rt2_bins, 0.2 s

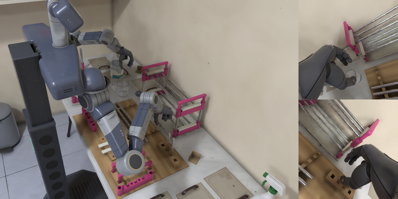R 435 -197 943, 1 0 -100, 97 23 1, 38, tips 15 21 124, 24 73 126, 7 74 125, -10 41 66, -22 39 59. L 434 210 1056, 0 0 -100, -98 -18 0, 38, tips 15 -20 124, 24 -73 125, 7 -73 125, -10 -40 66, -22 -39 59. Base. Camera -189 -1029 1868, 43 67 -61, 86 -51 6

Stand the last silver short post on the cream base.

0 136 91 125 129 128 107 155 128 128 128 128 128 128 128 128 128 128 128 128 128 128 128 134 91 119 129 129 110 154 128 128 128 128 128 128 128 128 128 128 128 128 128 128 128 128 128 128
